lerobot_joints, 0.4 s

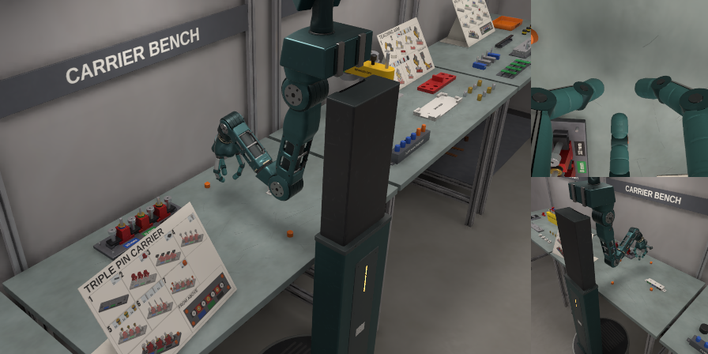R joints -4 5 125 -15 -93 -161, 431 -6 119, -1 1 -100, -93 36 1, 36, tips 0 -26 153, 23 13 153, -23 13 152. Torso joints 791. Base. Camera -882 1165 1174, 59 -62 -52, -73 -69 -1
{"j1.pos": -3.6, "j2.pos": 5.1, "j3.pos": 125.1, "j4.pos": -15.3, "j5.pos": -93.5, "j6.pos": -160.9, "grip.pos": 25, "thumb_x.pos": 0.0, "thumb_y.pos": -26.3, "thumb_z.pos": 152.6, "index_x.pos": 22.8, "index_y.pos": 13.1, "index_z.pos": 152.6, "middle_x.pos": -23.1, "middle_y.pos": 13.3, "middle_z.pos": 152.3, "t1.pos": 790.7, "forward.pos": 0.0, "left.pos": 0.0, "turn_left.pos": 0.0}

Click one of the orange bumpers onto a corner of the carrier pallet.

{"j1.pos": 15.9, "j2.pos": 1.0, "j3.pos": 130.3, "j4.pos": -15.2, "j5.pos": -94.4, "j6.pos": -162.0, "grip.pos": 25, "thumb_x.pos": 0.0, "thumb_y.pos": -26.0, "thumb_z.pos": 152.6, "index_x.pos": 23.1, "index_y.pos": 12.8, "index_z.pos": 152.6, "middle_x.pos": -23.2, "middle_y.pos": 13.4, "middle_z.pos": 152.2, "t1.pos": 790.7, "forward.pos": -0.1, "left.pos": 0.0, "turn_left.pos": 0.0}
